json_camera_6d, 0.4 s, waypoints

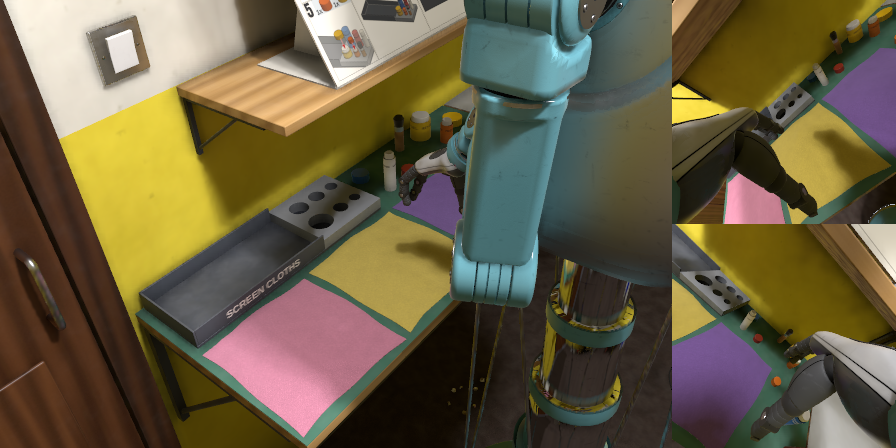R 367 -243 1280, 9 80 60, -75 -34 57, 96, tips 15 -12 123, 21 106 124, 4 106 125. L 177 -29 1090, 9 80 60, 75 34 -57, 96, tips 15 12 123, 21 -106 124, 4 -106 125. Base. Camera 813, -9 -80 -60
{"right": {"position": [0.367, -0.243, 1.280], "rotation": [-0.659, 0.496, -0.565, -0.747, -0.343, 0.569], "gripper": 0.096, "thumb": [0.015, -0.012, 0.123], "index": [0.021, 0.106, 0.124], "middle": [0.004, 0.106, 0.125]}, "left": {"position": [0.177, -0.029, 1.090], "rotation": [0.659, -0.496, 0.565, 0.747, 0.343, -0.570], "gripper": 0.096, "thumb": [0.015, 0.012, 0.123], "index": [0.021, -0.106, 0.124], "middle": [0.004, -0.106, 0.125]}, "base": [0.000, 0.000, 0.000]}

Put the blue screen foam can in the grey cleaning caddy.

{"right": {"position": [0.371, -0.244, 1.285], "rotation": [-0.680, 0.473, -0.561, -0.730, -0.362, 0.579], "gripper": 0.096, "thumb": [0.015, -0.010, 0.124], "index": [0.021, 0.104, 0.125], "middle": [0.004, 0.104, 0.125]}, "left": {"position": [0.167, -0.025, 1.090], "rotation": [0.679, -0.488, 0.549, 0.730, 0.365, -0.578], "gripper": 0.096, "thumb": [0.015, 0.012, 0.123], "index": [0.021, -0.106, 0.124], "middle": [0.004, -0.106, 0.125]}, "base": [0.000, 0.000, 0.000]}
